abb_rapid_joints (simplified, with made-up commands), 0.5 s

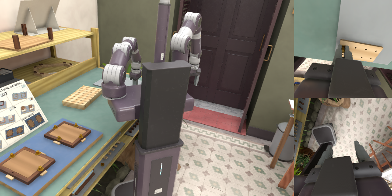R joints 53 -10 50 110 0 29 -52, 224 -403 171, 0 -1 -100, -1 -100 1, 71. L joints -32 59 17 57 0 47 77, 500 -90 61, -1 0 -100, 71 -71 -1, 11. Torso joints 793. Base. Camera -972 449 786, 81 -36 -46, -37 -93 6
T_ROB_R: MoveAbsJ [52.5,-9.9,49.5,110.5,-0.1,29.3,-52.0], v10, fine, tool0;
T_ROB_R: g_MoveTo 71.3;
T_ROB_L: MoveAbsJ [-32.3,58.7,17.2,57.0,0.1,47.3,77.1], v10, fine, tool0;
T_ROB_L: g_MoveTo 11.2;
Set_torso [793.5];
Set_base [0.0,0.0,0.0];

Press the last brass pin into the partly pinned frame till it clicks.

T_ROB_R: MoveAbsJ [52.5,-9.8,49.5,110.4,-0.1,29.3,-52.0], v10, fine, tool0;
T_ROB_L: MoveAbsJ [-22.8,36.6,29.8,81.9,0.0,32.3,67.7], v300, fine, tool0;
T_ROB_L: g_MoveTo 0.4;
